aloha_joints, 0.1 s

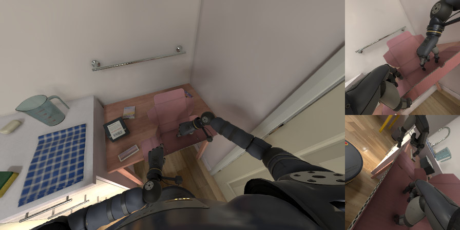R joints 22 39 -44 94 73 -57 -75, 467 -148 16, 26 2 -97, -8 100 0, 41, tips 11 9 124, 13 87 125, 7 44 73, -10 41 64, -21 40 58. L joints 7 27 -77 118 -50 -71 89, 354 -3 67, 45 -21 -87, -88 2 -47, 37, tips 15 -11 124, 15 -83 125, 6 -44 75, -10 -40 66, -21 -39 60. Torso joints 787. Base. Head -10 52. Camera 121 -12 691, 61 -11 -79, -17 -98 0
[0.131, 0.473, -1.347, 2.060, -0.870, -1.240, 1.549, 0.38, 0.015, -0.011, 0.124, 0.015, -0.083, 0.125, 0.006, -0.044, 0.075, -0.010, -0.040, 0.066, -0.021, -0.039, 0.060, 0.392, 0.688, -0.769, 1.635, 1.282, -0.990, -1.303, 0.42, 0.011, 0.009, 0.124, 0.013, 0.087, 0.125, 0.007, 0.044, 0.073, -0.010, 0.041, 0.064, -0.021, 0.040, 0.058, 0.787, 0.000, 0.000, 0.000, -0.176, 0.907]

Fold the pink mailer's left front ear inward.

[0.145, 0.520, -1.338, 2.106, -0.784, -1.248, 1.476, 0.38, 0.015, -0.011, 0.124, 0.015, -0.083, 0.125, 0.006, -0.044, 0.075, -0.010, -0.040, 0.066, -0.021, -0.039, 0.060, 0.388, 0.676, -0.776, 1.596, 1.293, -0.986, -1.334, 0.47, 0.015, 0.006, 0.124, 0.015, 0.088, 0.125, 0.007, 0.044, 0.072, -0.010, 0.040, 0.064, -0.021, 0.040, 0.058, 0.786, 0.000, 0.000, 0.000, -0.176, 0.907]
